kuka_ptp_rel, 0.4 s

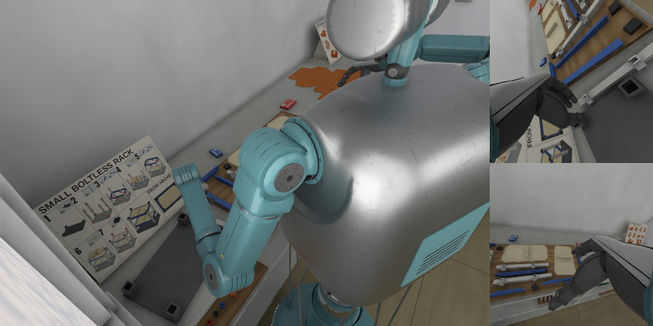R joints 57 91 -54 133 69 -50 67, 412 -301 354, 8 39 -92, 99 -15 2, 96, tips 15 -12 123, 21 106 124, 4 106 125. L joints -1 21 6 113 28 -83 -44, 389 339 102, 0 34 -94, -74 64 23, 23, tips 15 -28 124, 21 -66 125, 4 -66 126. Torso joints 406. Base. Camera -265 425 835, 70 -30 -65, -44 -89 -6

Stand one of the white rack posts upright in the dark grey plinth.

R: PTP_REL {A1 0.01, A2 0.03, A3 0.01, A4 0.07, A5 -0.02, A6 -0.01, A7 0.05}
L: PTP_REL {A1 -0.22, A2 -1.29, A3 1.07, A4 -6.34, A5 14.41, A6 -0.64, A7 -5.60}
